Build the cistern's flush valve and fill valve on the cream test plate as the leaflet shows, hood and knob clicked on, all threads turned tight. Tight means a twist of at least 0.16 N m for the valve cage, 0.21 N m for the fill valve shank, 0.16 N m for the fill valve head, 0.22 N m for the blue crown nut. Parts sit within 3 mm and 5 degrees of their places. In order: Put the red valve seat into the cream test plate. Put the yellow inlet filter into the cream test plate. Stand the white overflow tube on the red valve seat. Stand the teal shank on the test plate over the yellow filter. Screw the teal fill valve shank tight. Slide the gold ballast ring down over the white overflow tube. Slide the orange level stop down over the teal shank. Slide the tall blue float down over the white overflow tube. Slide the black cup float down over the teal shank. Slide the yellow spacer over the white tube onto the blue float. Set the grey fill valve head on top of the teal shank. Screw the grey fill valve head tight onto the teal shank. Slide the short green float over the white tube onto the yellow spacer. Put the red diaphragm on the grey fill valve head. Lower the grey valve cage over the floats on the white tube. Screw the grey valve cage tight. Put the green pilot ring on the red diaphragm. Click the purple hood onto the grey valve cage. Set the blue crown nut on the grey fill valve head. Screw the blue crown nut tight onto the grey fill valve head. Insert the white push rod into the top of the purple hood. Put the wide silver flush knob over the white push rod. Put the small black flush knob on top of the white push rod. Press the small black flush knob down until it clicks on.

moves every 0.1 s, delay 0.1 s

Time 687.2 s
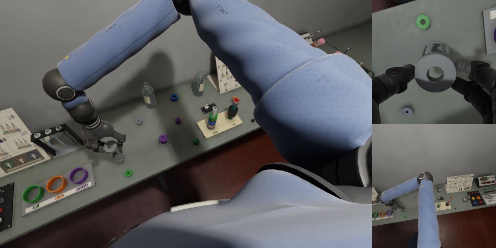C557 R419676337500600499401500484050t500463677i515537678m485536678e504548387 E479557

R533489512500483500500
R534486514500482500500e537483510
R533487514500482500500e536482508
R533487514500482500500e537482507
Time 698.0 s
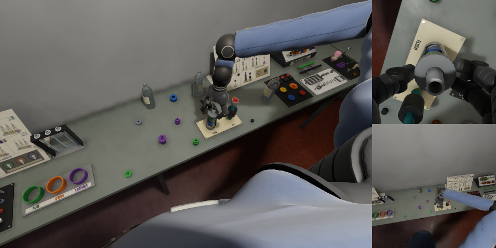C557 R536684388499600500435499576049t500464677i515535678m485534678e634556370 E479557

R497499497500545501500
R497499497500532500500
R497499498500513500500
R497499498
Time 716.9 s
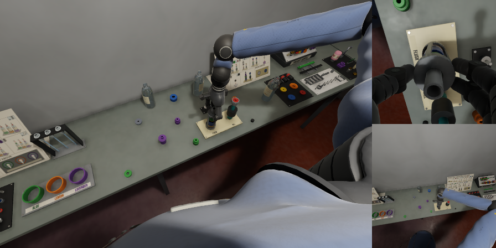C557 R536685388500600500484500599049t500462676i515534678m485535678e633558371 E479557

hold
R498498499500501500500
R498498499500500500500
hold
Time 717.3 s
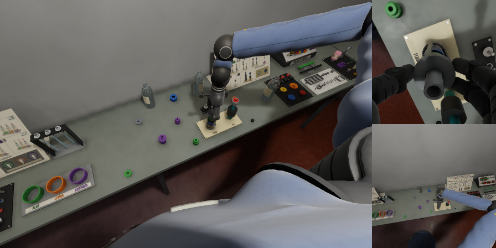C557 R536685388500600500495500600049t500463676i515534678m485535678e633558371 E479557

Rt500508499i500495499m500494499
Rt500501500i500499500m500499500
Rt500499500i500501500m500501500
Rt500498500i500502500m500503500
Rt500497500i500504500m500504500
Rt500495500i500507500m500505500
Rt500496500
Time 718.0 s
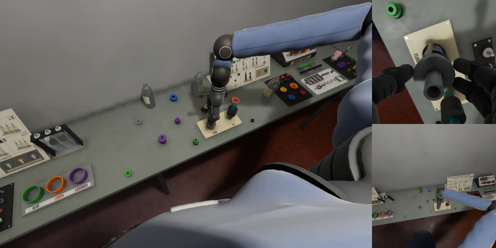C557 R535685389500600500495500600057t500459677i515537678m485539678e633558371 E479557

R500498498t500498500
R500498498500491500500i500501500
R500498499500472500500
R499499499500457500500e500494501
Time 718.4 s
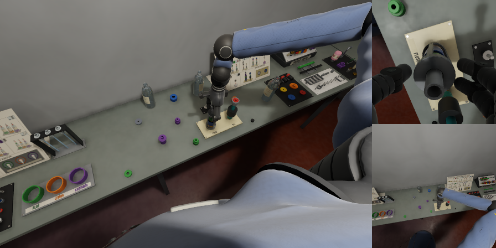C557 R536685388500600500484500599063t500456677i515542678m485542678e633558371 E479557

R499499499500453500500
R499498499500452500500
R500498498500452500500e502498499
R500498498501453500500
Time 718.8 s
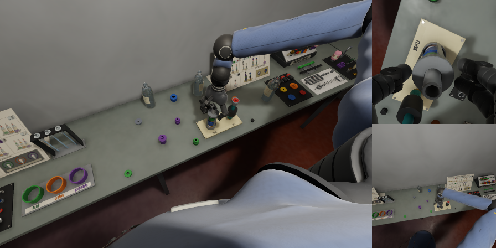C557 R536685389500600500422500563063t500456677i515542678m485542678e632556371 E479557

R500499498501453500500e501494500
R499499498500453500500
R498498499500452500500
R499499499500452500500e500497500
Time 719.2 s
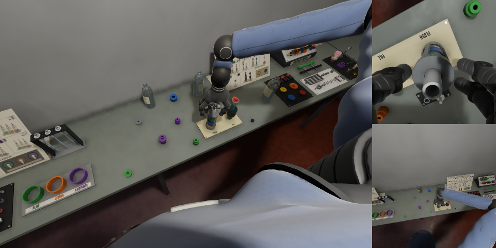C557 R535685388500600500400500497063t500456677i515542678m485542678e632554372 E479557

R500498499500453500500
R500498499500453500500e500495500
R500499498500453500500
R499499499500453500500
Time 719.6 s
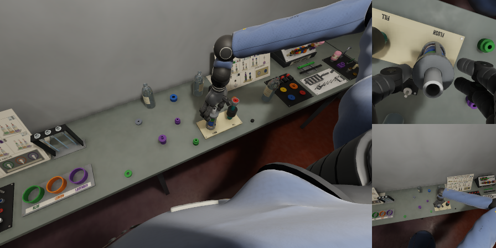C557 R536685388500600500428500431063t500456677i515542678m485542678e631553372 E479557

R499498499501452500500e500494501
R499498499501452500500
R500498498500453500500
R500498498500453500500e500494501
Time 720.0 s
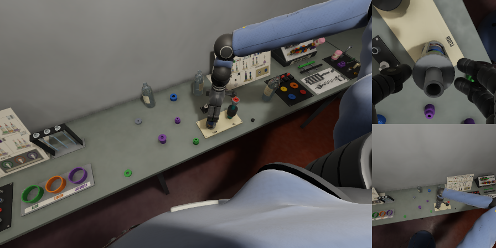C557 R536684389500600500492500400063t500456677i515542678m485542678e630549373 E479557

R499499498500452500500
R498498499500452500500
R500499498500453500500e500497500
R500498499500453500500
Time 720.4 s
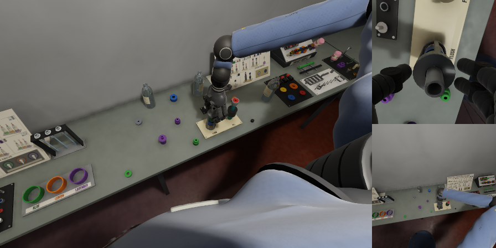C557 R536685388500600500560500420063t500456677i515542678m485542678e629548374 E479557

R499498499500462500500
R499499499500481500500
R500499498
hold
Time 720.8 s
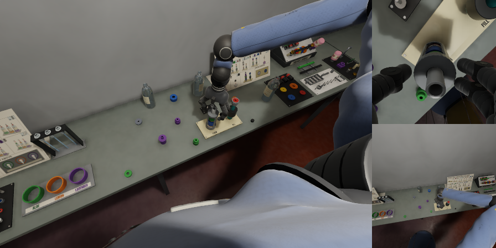C557 R536685389500600500589500454063t500456677i515542678m485542678e628546374 E479557

hold
Rt500505500i500495500m500495500
hold
Rt500505500i500495500m500495500
Rt500505500i500495500m500495500
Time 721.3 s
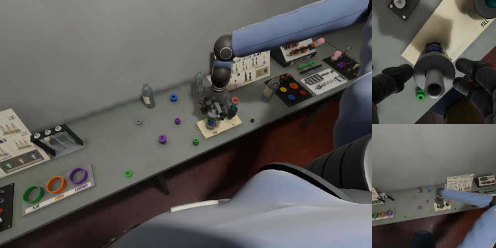C557 R536685388500600500588500453057t500460677i515539678m485539678e629547374 E479557

Rt500499500i500495500m500495500
Rt500499500i500499500m500495500
Rt500508498i500495499m500496499
Rt500518496i500489498m500491498
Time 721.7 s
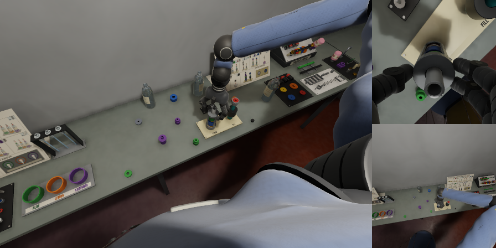C557 R536685388500600500588500453053t500460677i515535678m485535678e629547374 E479557

Rt500525493i500484496m500485496
Rt500523494
R500498499501509500500t500523494i500483496m500483496
R500498499501528500500
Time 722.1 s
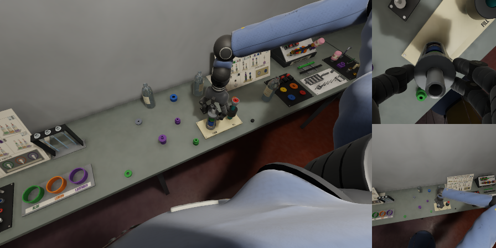C557 R536685388500600500587500452049t500463676i515535678m485534678e629547374 E479557

R500498498500543500500
R500498498500548500500e502502499
R499498498500548500500
R499498498500549500500
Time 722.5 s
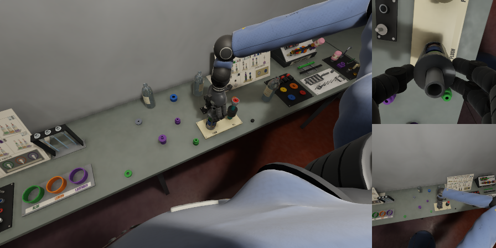C557 R536685388500600500542500409048t500463677i515534678m485534678e629548373 E479557

R500498498500548500500e504506497
R499498498500548500500
R499499498500548500500
R499498498500548500500e502506498
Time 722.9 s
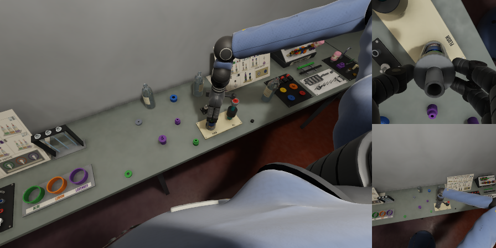C557 R536686389500600500470500405048t500463677i515534678m485533678e631551372 E479557

R499498497500548500500
R499498497500548500500e502505498
R499498497499549500500
R499498497499549500500
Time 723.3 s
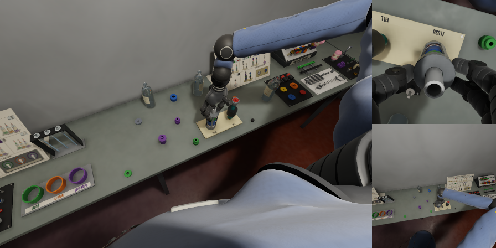C557 R536685389500600501414500450048t500463677i515534678m485533678e631552372 E479557

R499498497500548500500e501506498
R498498497500547500500
R498498497500548500500e500504499
R498498497500548500500
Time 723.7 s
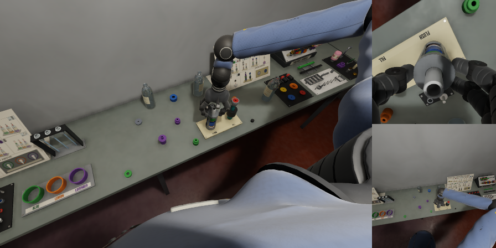C557 R536685389500600500402500520048t500463677i515534678m485534678e632555371 E479557

R498498497500548500500
R498498498500548500500e502506498
R497498498500536500500
R498498498500516500500
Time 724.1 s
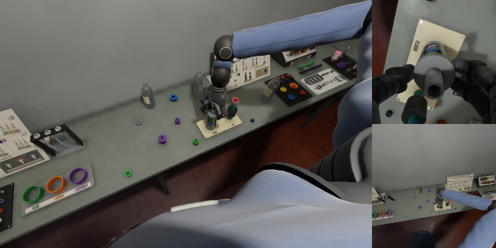C557 R536685388501600500438500579048t500463677i515533678m485534678e632557371 E479557

hold
R500498500500503500500
hold
Rt500521494i500487496
Rt500510497i500493498m500491498
Rt500499500i500501500m500500501
Rt500498500i500502500m500502500
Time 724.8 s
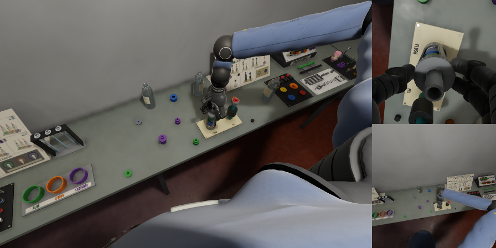C557 R536685388500600500443500582048t500463677i515532678m485535678e633558371 E479557

Rt500498500i500503500m500503500
Rt500497500i500503500m500504500
R499499499t500493500i500510500m500507500
Ri500511500
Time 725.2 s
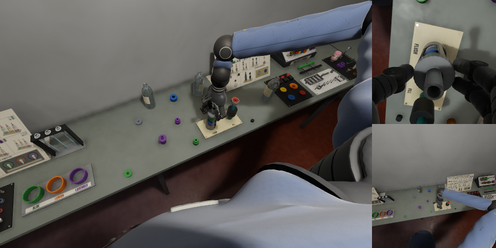C557 R536685388500600500445500583055t500459677i515536678m485538679e633557371 E479557

Rt500497500i500507500
Ri500502500
Ri500499500
hold
hold
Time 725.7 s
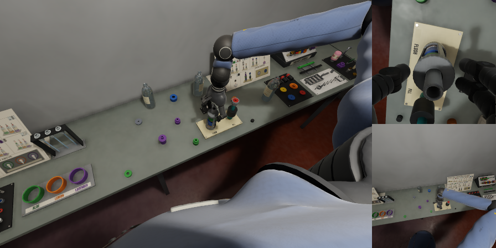C557 R536685388501600500445500584068t500454677i515545678m485544679e632558371 E479557

R499494499
R499488499
R499479498
R500473498e505487497
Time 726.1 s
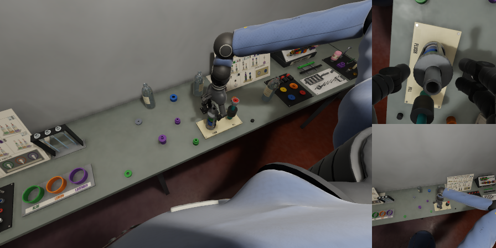C557 R536682388500600500445500584067t500454677i515544678m485544679e633557371 E479557

R500470499e505485497
R499471499e507487496
R499477499e504488498
R499485499e503490499
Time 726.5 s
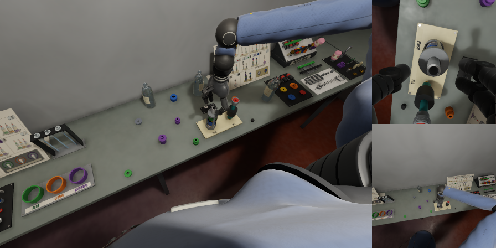C557 R536669389500600501445500584067t500454677i515544678m485544679e635550370 E479557

Re500494500
R499497499
hold
hold
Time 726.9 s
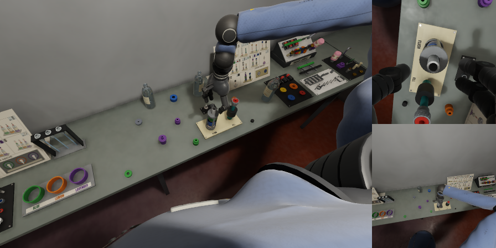C557 R536668389500600500445500584067t500454677i515544678m485544679e635548370 E479557

hold
Rt500493502i500506501m500507501
Rt500478504i500521503m500522503
Rt500468503i500534502m500534502
Rt500466499i500533499m500533499
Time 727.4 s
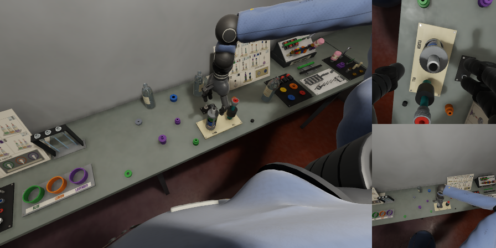C557 R535668389500600500445500584097t500439680i515558681m485559681e634548370 E479557

Rt500478497i500523497m500524497
Rt500485496i500514497m500514497
hold
Rt500497499
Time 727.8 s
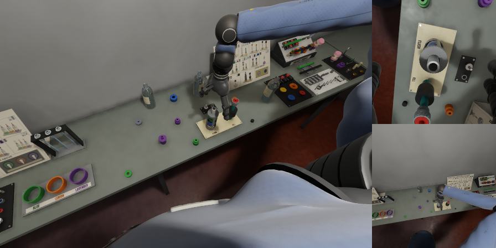C557 R535668389501600500445500584152t500409677i515589679m485589679e634548370 E479557

R499499498t500504500i500496500m500496500
R496500496t500513500i500488500m500488500
R491502493500499500500
R482504488t500510499i500490499m500491499
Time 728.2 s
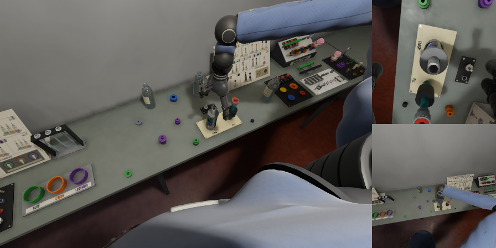C557 R534669388500600500445500584142t500417677i515581679m485581679e634548370 E479557

R475507483500498500500t500507499i500490499m500491499
R469510479500498500500t500506500i500489500m500490500e475508516
R466511477500498500500t500506500i500488500m500489500e470506518
R464511477500497500500t500507500i500488500m500489500
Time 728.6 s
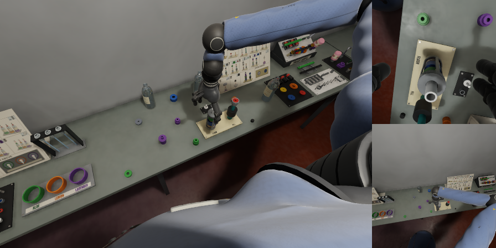C557 R523672381501600500443500582120t500426677i515568678m485569678e625550376 E479557

R464511476500497500500t500508500i500488500m500489500
R465512475500497501500t500508500i500488500m500489500
R465511476500497501500t500508500i500488500m500489500e466512514
R465511477500497500500t500508500i500488495m500488499e461510515
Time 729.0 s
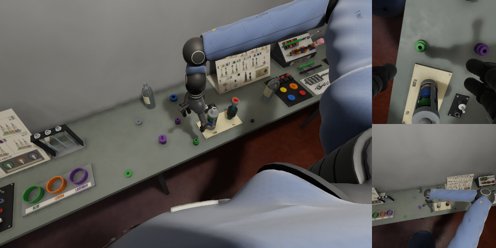C557 R508678371500600500439500579096t500436677i515553678m485556678e609555384 E479557

R465512477500498500500t500509500i500488489m500488493e462513513
R464512476500498500500t500509500i500487483m500488487e462514512
R464511477500497501500t500509500i500491487m500488484e461514509
R465512477500497501500t500511493i500497493m500496492e461515507
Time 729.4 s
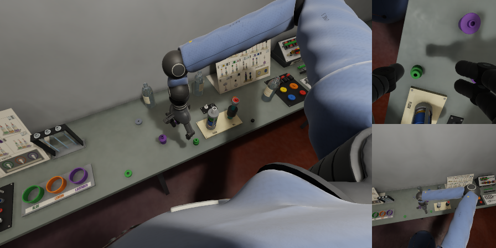C557 R493683361501600500436500577068t500447677i515535664m485539668e590559391 E479557

R465511477500498500500t500512488i500498498m500497494e459516506
R465511476500497500500t500512485i500499500m500498498e459516505
R465512476500497501500t500510492i500498500m500499499e461515503
R465512477500497501500t500506501i500495499m500495498e460515501
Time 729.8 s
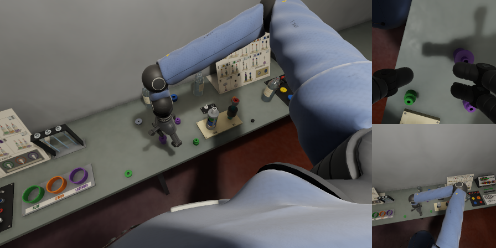C557 R478689351501600500433501574048t500463663i515533660m485534660e570566394 E479557

R465512477t500498501i500500501m500499499e458516499
R465511477500498500500t500500496i500501501e459515498
R465511476500497500500t500500497i500499500m500499500e460515497
R465512477501497501500t500507497i500495498m500494499e460514495
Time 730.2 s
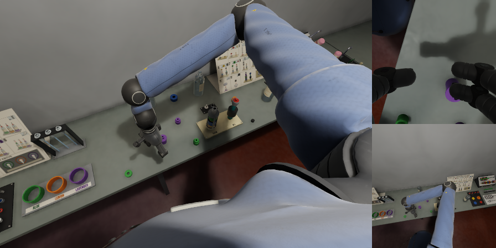C557 R462695341501600500430501572044t500465661i515531661m485532659e550572394 E479557

R465512476501497501500t500500499i500500499m500500501
R465511478500497500500t500499498i500503500m500503501
R465512477500497500500i500504501m500504501
R465512477
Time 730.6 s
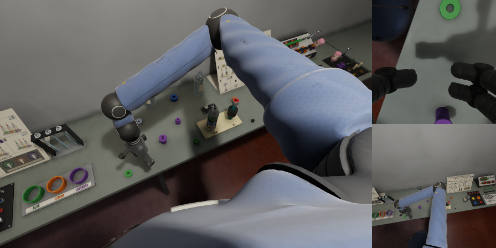C557 R447701332501600500427501569043t500466659i515531659m485531660e531578391 E479557

R465511477500498501500e463512488
R468510479500497501500
R473508482
R481506487
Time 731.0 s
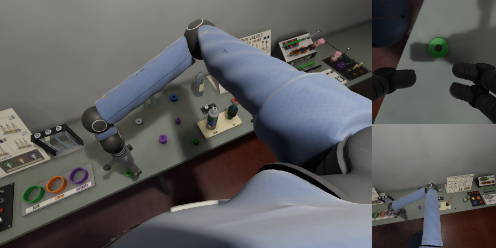C557 R433706322500600500425500566044t500466658i515532660m485532660e514584386 E479557

R489503492500499500500
R495501495
hold
hold
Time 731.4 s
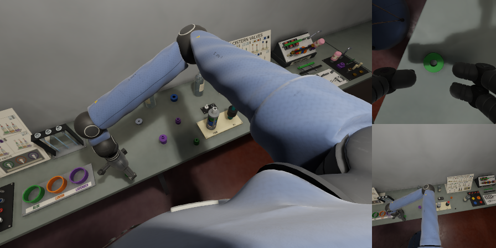C557 R429708320501600500424501565044t500466658i515532660m485532660e508587383 E479557

hold
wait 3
R500500499
hold
hold
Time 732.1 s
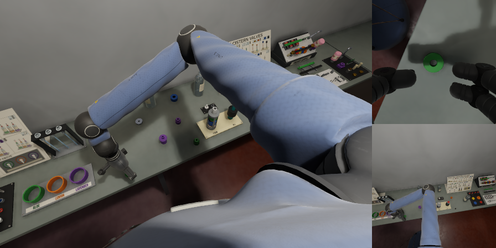C557 R429708320500600500424500565044t500466658i515532660m485532660e508587383 E479557

hold
R499503499
R500507499
R500514499501500500500
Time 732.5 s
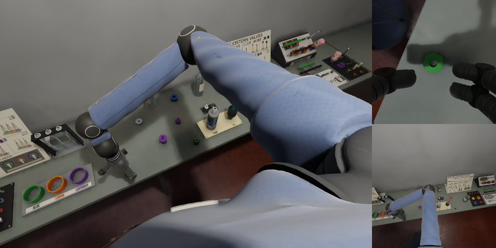C557 R429709320500600500424501565044t500466658i515532660m485532660e508587383 E479557

R500520499
R500521498e502512497
R500518498e502511497
R500513499e502508498
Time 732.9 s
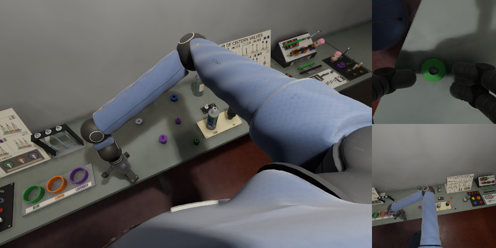C557 R429718320500600500424500565044t500466658i515532660m485532660e508592381 E479557

R499510499
R499506499
R500503499
hold
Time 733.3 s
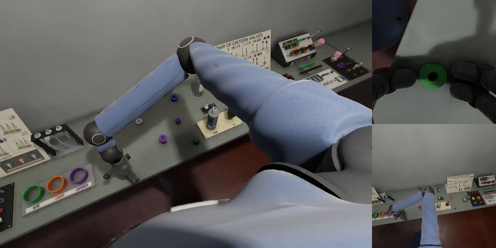C557 R429721320500600500424500565044t500466658i515532660m485532660e508595380 E479557

Rt500499501m500499500
Rt500503499i500497499m500496499
R500502498500500500500t500507498i500494498m500493498
Rt500509497i500494498
R500500499t500504499i500495500m500496500
